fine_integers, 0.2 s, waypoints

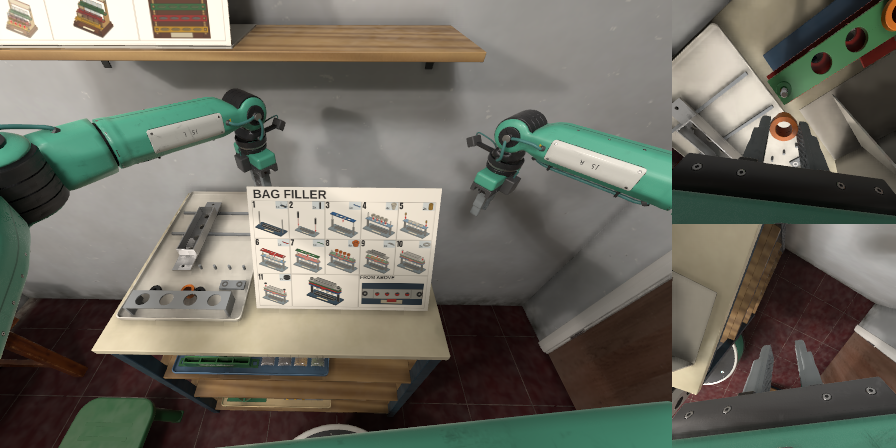R 616 -419 158, 1 0 -100, 53 -85 0, 27. L 716 139 178, 0 0 -100, -77 -63 0, 32. Base. Camera 137 -8 628, 69 -6 -72, -8 -100 0
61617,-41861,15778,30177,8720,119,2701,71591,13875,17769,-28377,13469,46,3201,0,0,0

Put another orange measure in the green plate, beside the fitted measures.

61638,-41790,15855,30173,8721,123,2701,72549,4302,17505,-28347,13432,-44,2202,22,-78,2
